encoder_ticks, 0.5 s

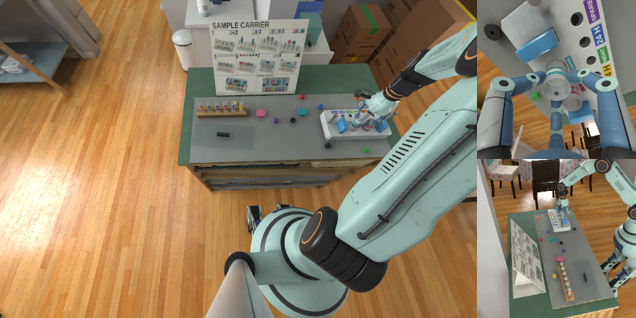R joints 38 32 95 7 47 16, 402 -328 921, 0 0 -100, 51 -86 0, 34, tips 0 -25 146, 22 12 146, -21 12 146. Torso joints 270. Base. Camera 29 208 1493, 36 -2 -93, -4 -100 0
2482,2416,3125,2125,2582,2235,34,0,-25,146,22,12,146,-21,12,146,270,0,0,2048

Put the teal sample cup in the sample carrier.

2481,2428,3129,2127,2566,2234,19,0,-14,141,7,4,138,-6,4,139,270,0,0,2048
